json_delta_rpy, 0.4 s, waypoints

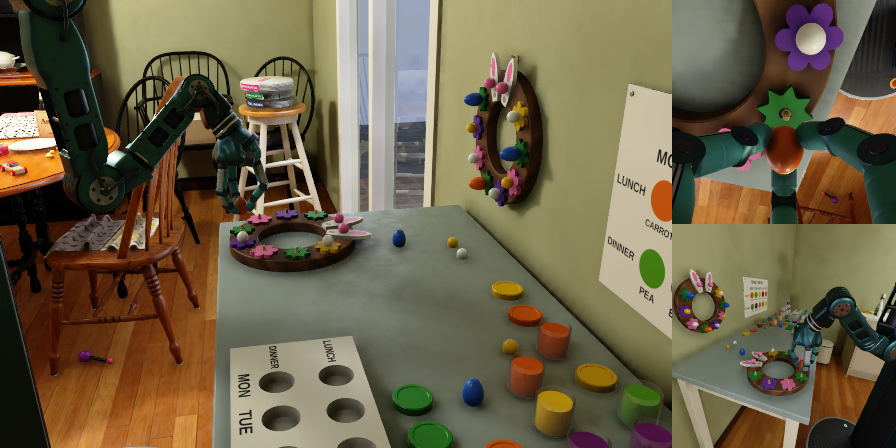R 381 5 85, 0 -1 -100, -82 57 0, 20, tips 0 -18 151, 16 9 152, -16 9 152. Base. Camera -44 -1158 521, 45 81 -37, 87 -50 -2

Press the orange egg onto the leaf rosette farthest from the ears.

{"arm": {"position": {"x": -1.0, "y": -1.7, "z": -8.0}, "rotation": {"roll": 0.2, "pitch": -0.1, "yaw": -0.1}, "grip": 0.03, "thumb": {"thumb_x": 0.0, "thumb_y": 26.2, "thumb_z": -15.7}, "index": {"index_x": -32.6, "index_y": -18.8, "index_z": -25.6}, "middle": {"middle_x": 32.8, "middle_y": -18.3, "middle_z": -25.2}}}
